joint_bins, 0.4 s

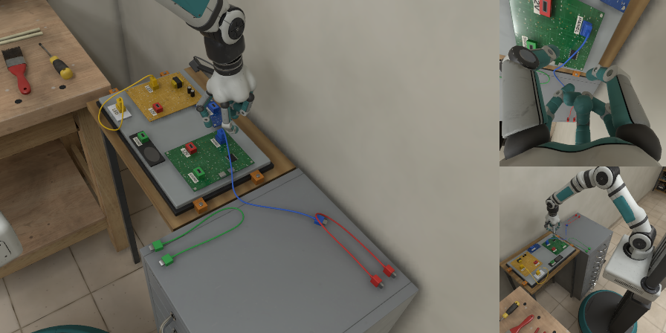R joints 2 41 93 -8 38 49, 674 -39 154, 13 -9 -99, 69 -70 16, 55, tips 0 -66 147, 22 -7 147, -9 -15 108, 14 -19 85, -22 -7 147. Torso joints 811. Base. Camera 124 -575 853, 50 44 -74, 71 -70 6

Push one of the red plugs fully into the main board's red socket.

136 124 135 110 120 20 91 128 128 128 128 128 128 128 128 127 128 128 128 128 128 128 128 128 128 128
